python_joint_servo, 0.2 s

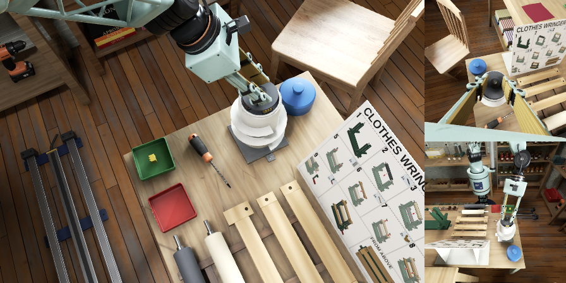R joints -32 39 101 -50 32 -84, 848 349 275, 46 -19 -87, -39 -92 0, 44. Torso joints 152. Camera 599 -61 1034, 10 40 -91, 90 -42 -8
arm.servo_j([-0.559, 0.678, 1.759, -0.874, 0.561, -1.465])
arm.gripper.move(0.044)
torso.move(0.152)

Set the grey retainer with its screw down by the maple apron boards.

arm.gripper.move(0.004)
